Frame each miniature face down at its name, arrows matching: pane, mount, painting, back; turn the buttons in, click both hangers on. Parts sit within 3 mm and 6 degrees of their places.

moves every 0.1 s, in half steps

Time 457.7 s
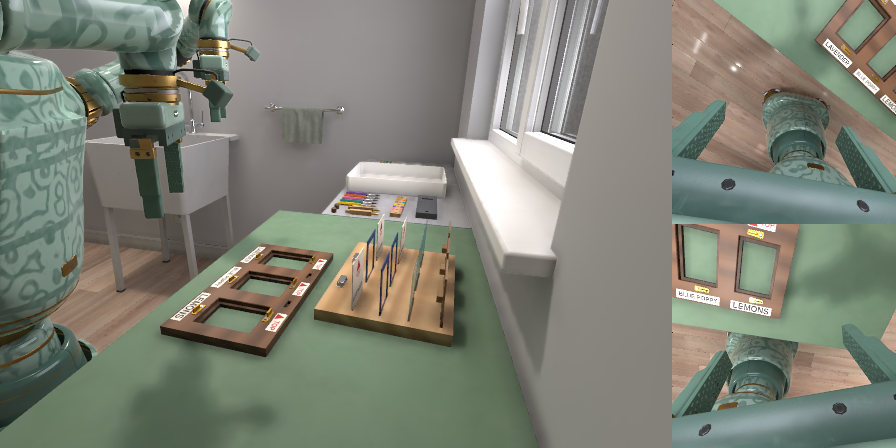C520 R444541373499600500518500402110e423493303 L432521472499600500518501402110e388479529

hold
B501502497
B503507488
R499500501 L499500501 B506515477
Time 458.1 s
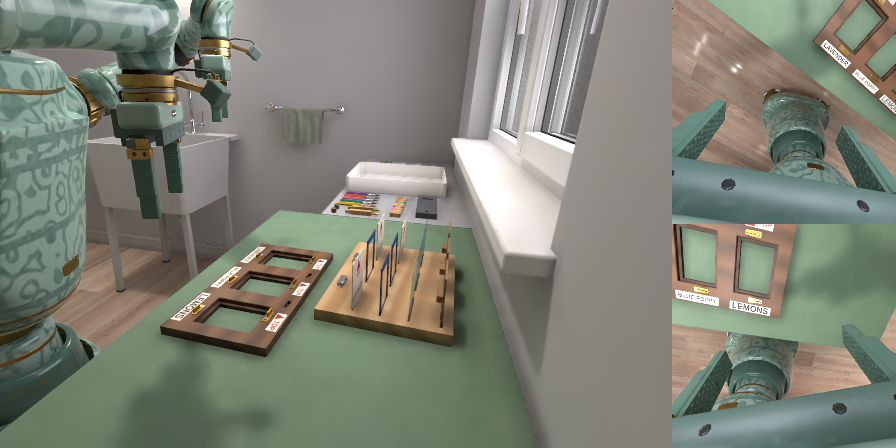C520 R443541372499600500516501401110e422493303 L433521472499600501516501401110e390479529

B510522466
R500498503 L500500503 B513528455
B516534445
B518539438
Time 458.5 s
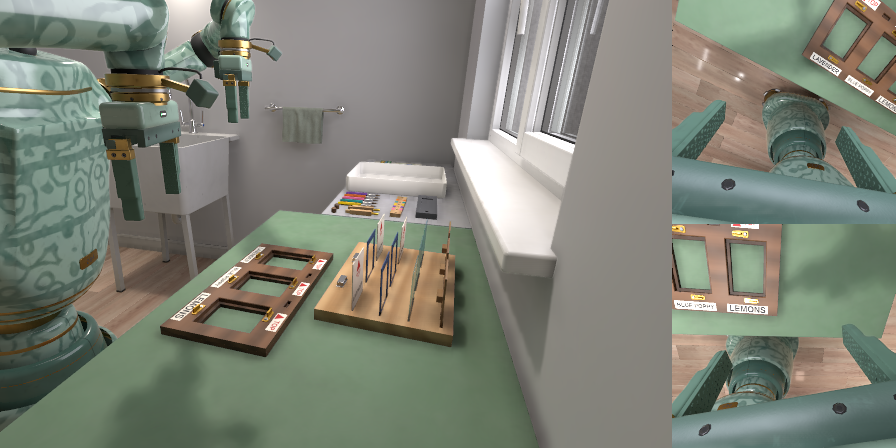C520 R441541370499600501504501400110e411493305 L444521471499600501503501400110e409479533

B520542432
B522545427
B523547424
B524548422
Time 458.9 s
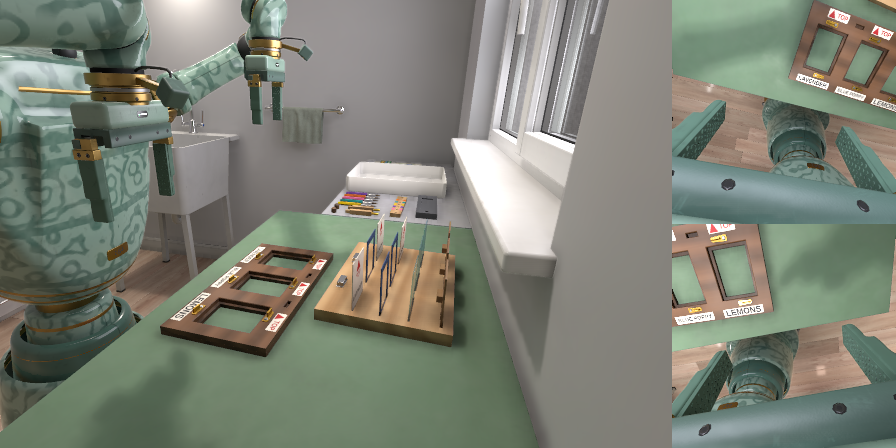C520 R436541368499600501479501402110e393493311 L463521464499600501479501402110e441479534

B523547423
B522546425
B521544429
B520540436
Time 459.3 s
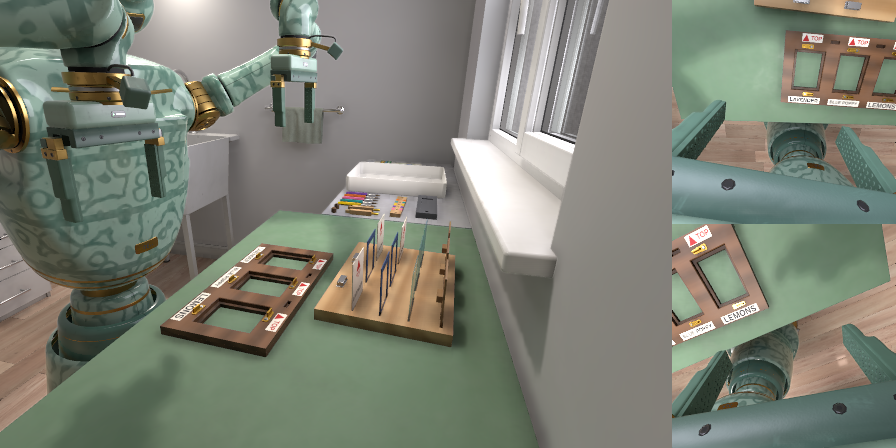C520 R432541366499600501460500408110e376493320 L477521456499600501460500408110e473479527

B517536443
B514531451
B511525460
B508517472
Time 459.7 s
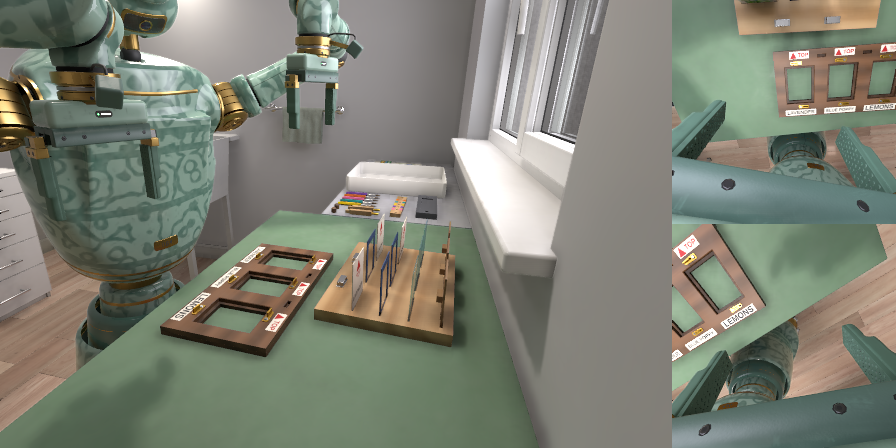C520 R428541366500600501445500416110e366493329 L488521447500600501445500416110e494479518

B504510484
hold
hold
hold
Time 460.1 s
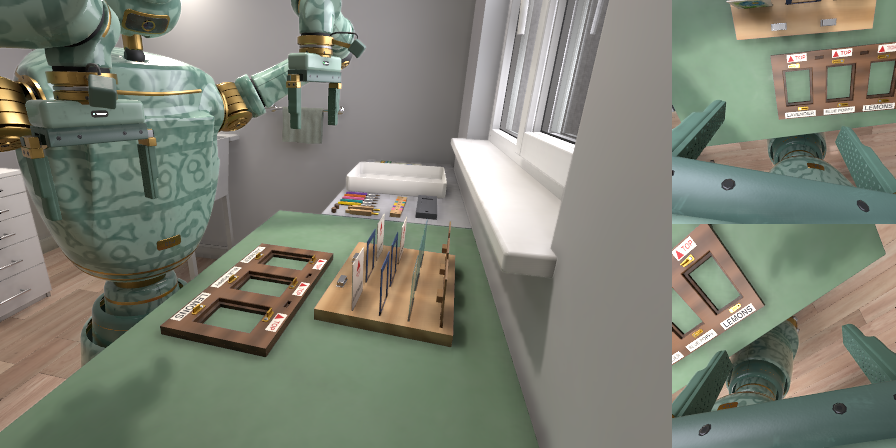C520 R427541366500600501444500417110e364493331 L488521445500600501444500417110e497479516

hold
hold
hold
hold
R500506500e503512497 L500506500e497498500
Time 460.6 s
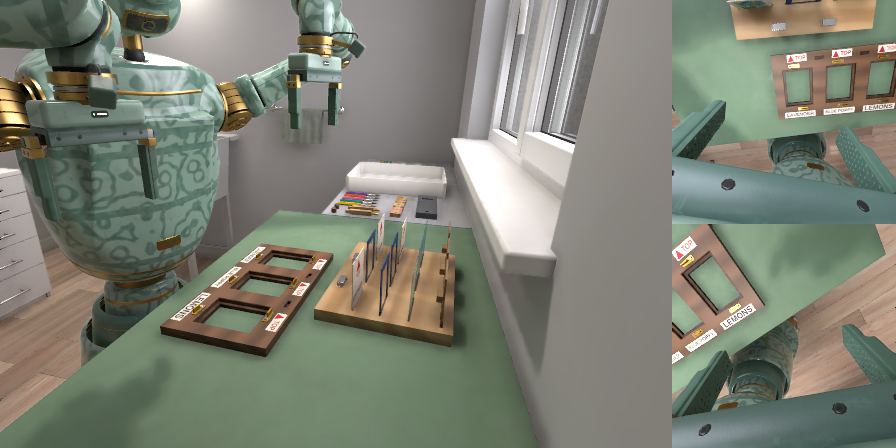C520 R427541366500600501444500417110e364493331 L488521445500600501444500417110e497479516

R501524499e508534491 L501524499e496504502
R501540499501500501500e512554487 L503540497501500501500e499516501
R501550499e513562485 L503548497e503526500
R500550500e510560485 L500548500e506530502
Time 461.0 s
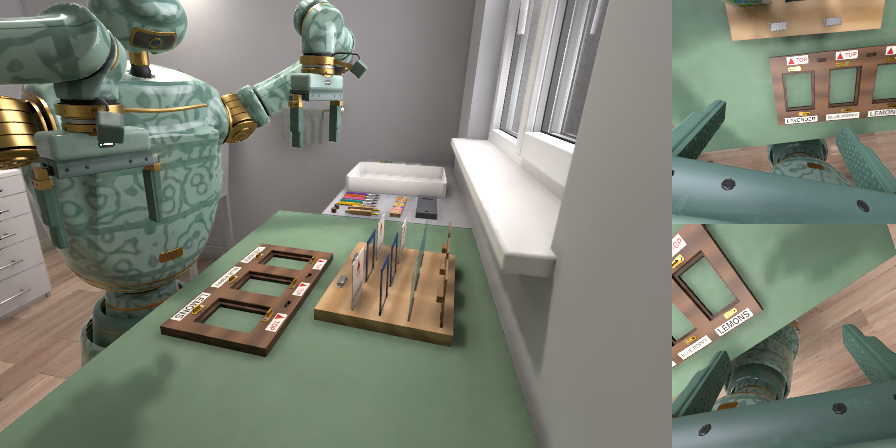C520 R428551365499600502444501417110e366503328 L489531445499600502444501417110e497482516

R499544501e509556487 L497542503e504528504
R497534503e511550488 L497534503499500499500e502526504
R497520503499500499500e509540490 L496520502e499520504
R496504502e504522496 L495504503e496506504
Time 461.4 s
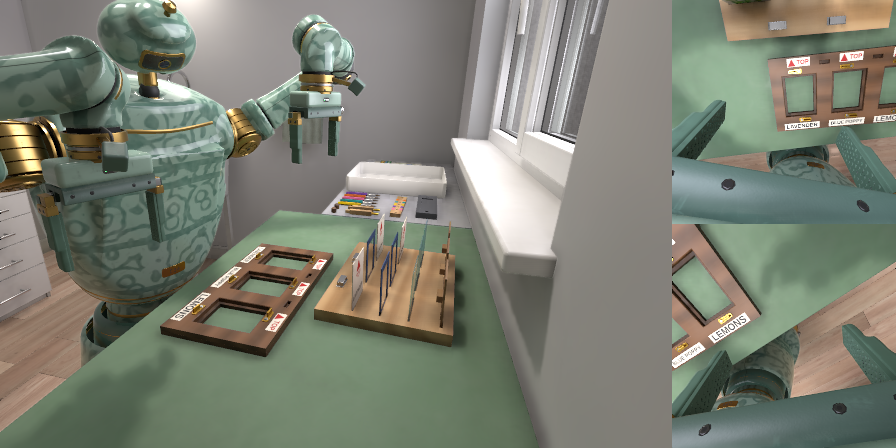C520 R428557366500600501444501417110e368514326 L489538445499600501444501417110e498488517

Le496496502
hold
hold
hold
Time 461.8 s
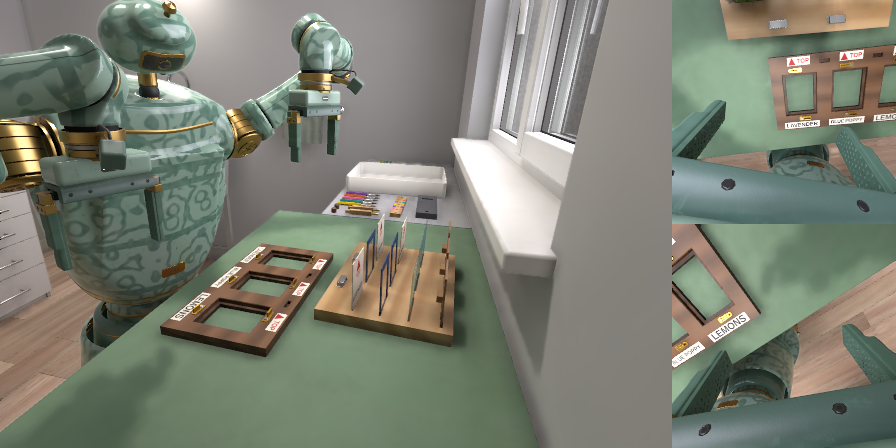C520 R427557366499600501444501417110e368515325 L488537445499600501444501417110e497487517

R509492508513502498500 L515506484496512499486
R517482517529506494500 L530514466493524496460
R527474527548514491500 L552524442488538495470
R535466533562520491496 L566530422484550494462
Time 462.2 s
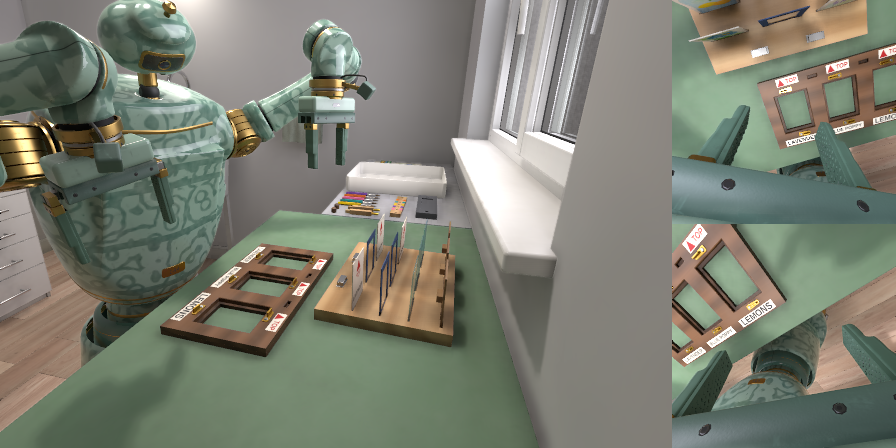C520 R432552370505596527438524425110e367519325 L497541436501600494427497432051e501492512

R539456537570526493500 L577534410483558493500
R542448537575530497500 L582536407481564491486
R542446534575534500500 L583536406481566491500
R541444529575536502500 L582536404481564491500
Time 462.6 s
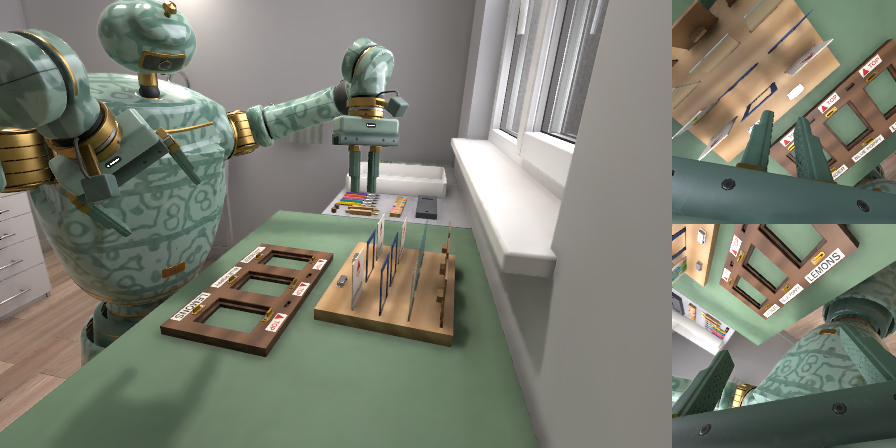C520 R441542377519569570426557465106e365528324 L514549415499598481404494474022e508507499

R540442524576538508500 L582536401478564491500
R539442519574538512497e480532501 L580538403478564491500
R542442513573538514500e475528502 L574540413481558491500
R542444507573538517500 L561542428484550491500
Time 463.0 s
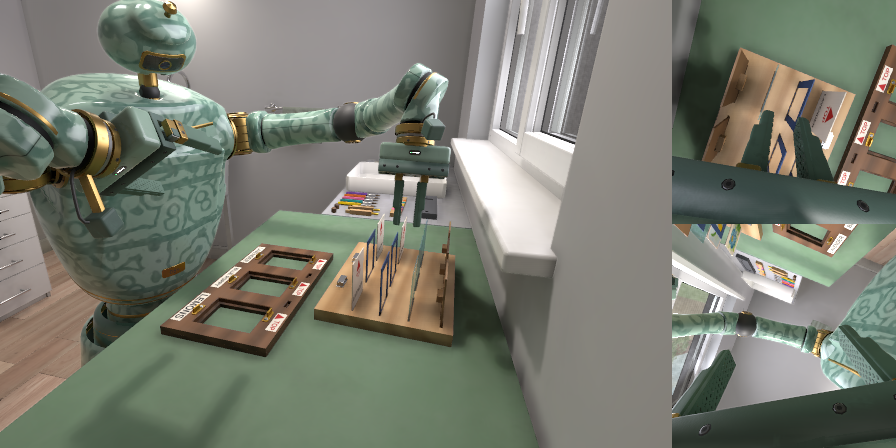C520 R450529380538527589418554519103e361535324 L531557395491595469402497519022e509521480

R540444503574538522500 L537544455490530494500
R541448499572538524497 L514540481494512495500
R541452496571538525500 L504522496
R541456493570536527500 L501506501499500499500
